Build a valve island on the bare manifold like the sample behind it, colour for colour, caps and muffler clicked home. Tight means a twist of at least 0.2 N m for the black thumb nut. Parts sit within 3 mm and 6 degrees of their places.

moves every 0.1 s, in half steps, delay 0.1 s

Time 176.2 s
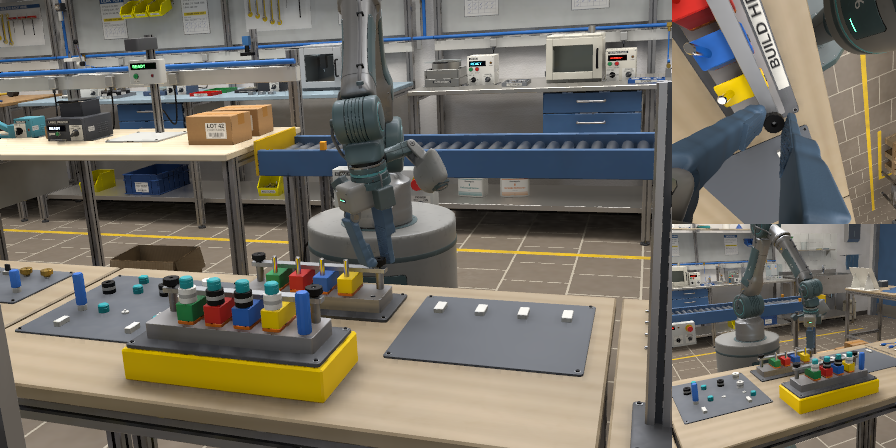C514 R516605587515599506593484532024e514475651

R501498490499616501500
R498498490499616501500
R495498490499616501500
R494498492499616501500
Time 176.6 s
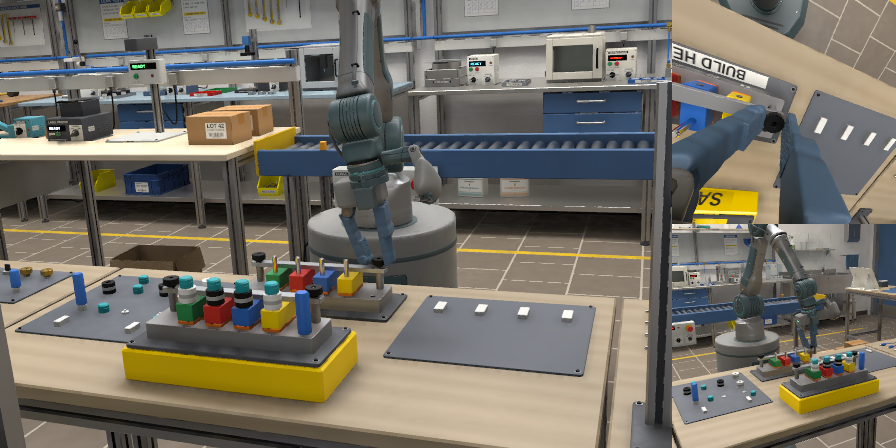C514 R516605584514599492585484450024e514473655

R494498495500598503500
R494498497500566503500
R497498500499544501500
R497498500500536500500
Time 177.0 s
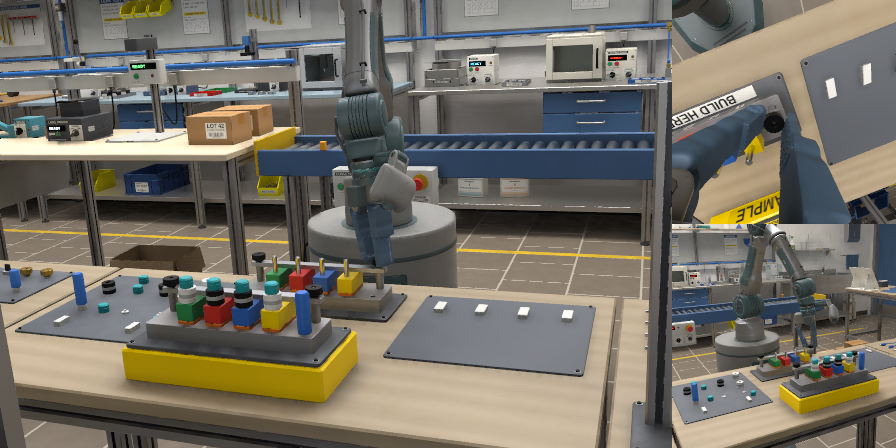C514 R514605583507599486546484413024e515472658

R497498500500534500500
R497498500500532500500
R497498500500534500500
R494498500499556501500
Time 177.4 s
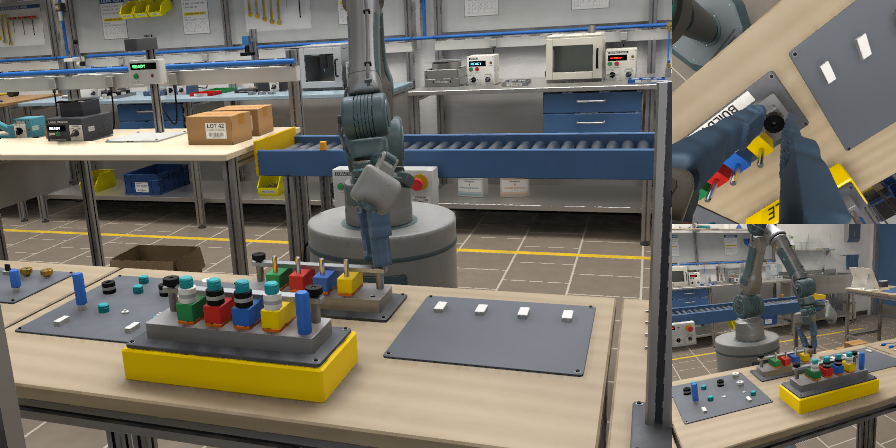C514 R513605583504599485523484404024e515472658

R490498502499582501500
R489498503500598500500
R489498506500602500500
R490498507500602500500
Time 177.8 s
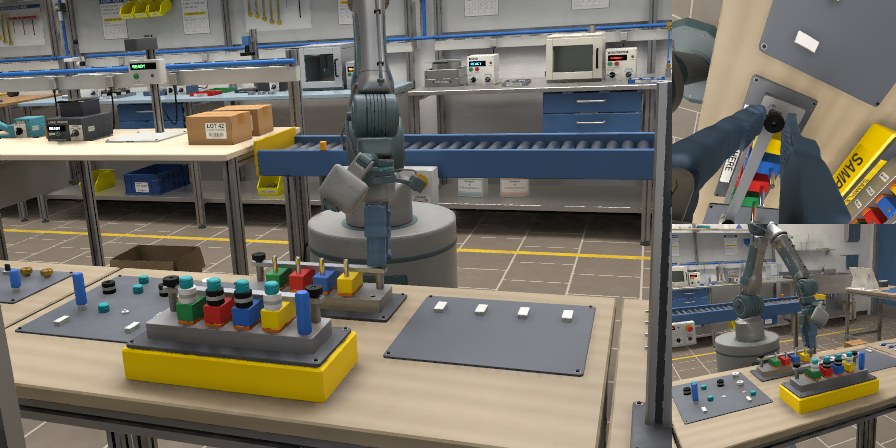C514 R511605583493599486458484411024e517472658

R491498510500608500500
R492498512499600501500
R496498507499560501500
hold
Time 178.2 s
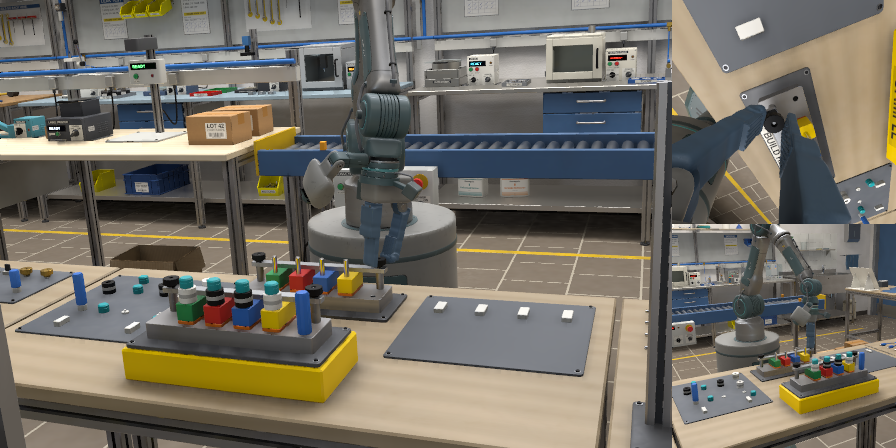C514 R510605584486599493413484454024e518473656

R499498501
hold
R499498501500500500510
R499498501500500500508
hold
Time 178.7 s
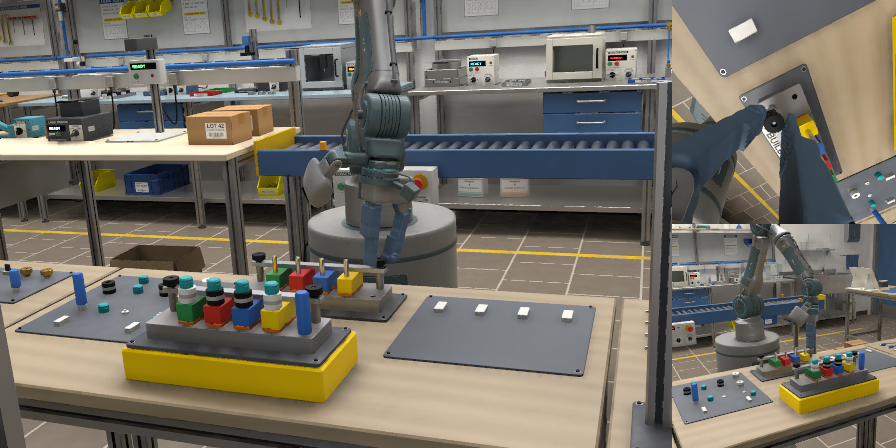C514 R510605585487599493412485455025e518473655

hold
R501496501499494501500
R501496499500476500500
R501498496500454500500
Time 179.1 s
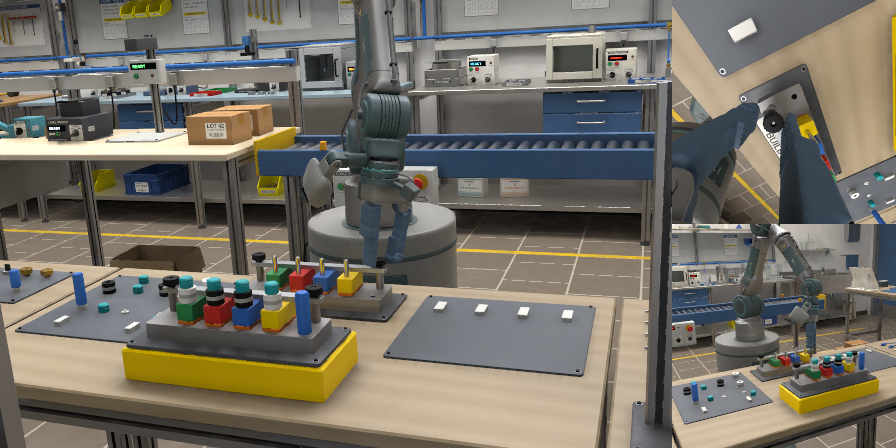C514 R510605584486599492414484451032e518473656

R505498494500424500500
R510498495500400500500
R513498495501394499500
R511498497500398497500
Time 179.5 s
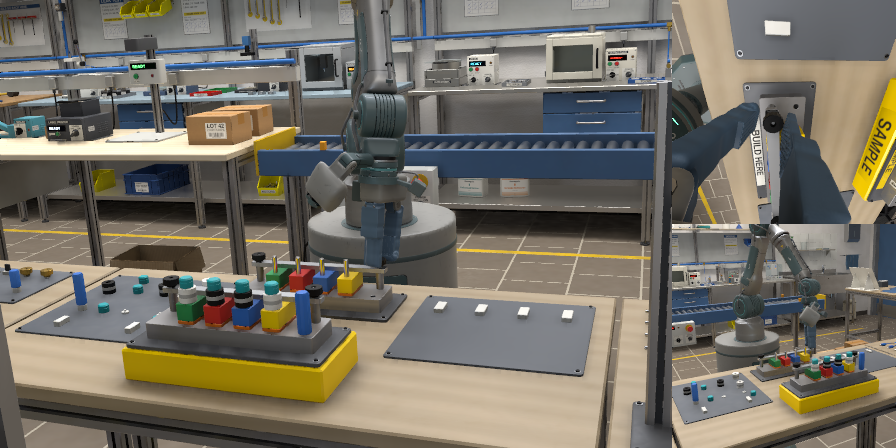C514 R511605583492599486456484411032e517473657

R511498500499400499500
R513496504499398499500
R514498505500398500500
R513498507501396499500
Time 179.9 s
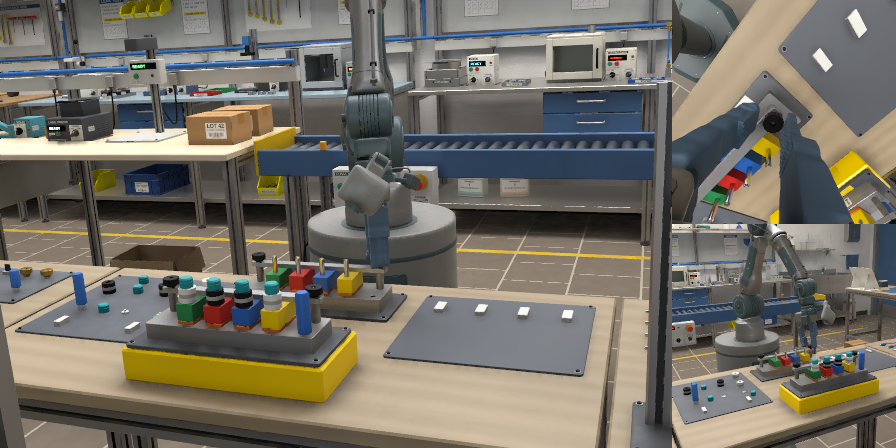C514 R514605583504599485529485405032e515472658

R512498511501392499500
R510498512500388497500
R508498515500386497500
R505498515501384499500
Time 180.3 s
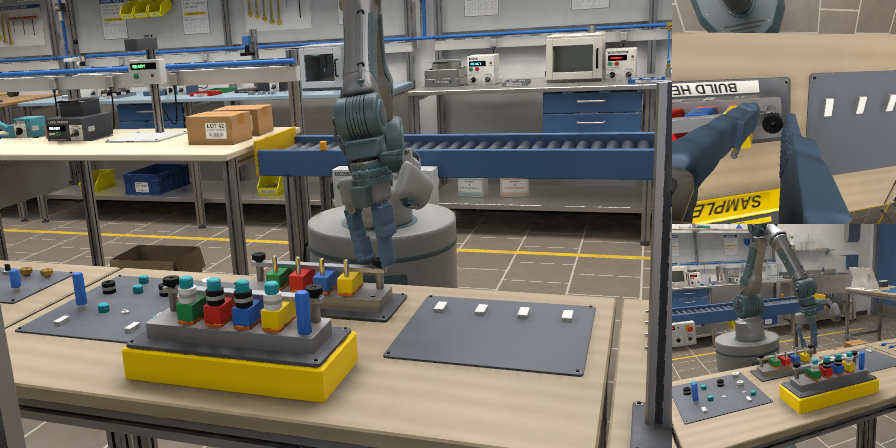C514 R516605584514599493588485455032e514474655

R502496515500384500500
R498498517500384500500
R495498517501384499500
R491498516501384499500
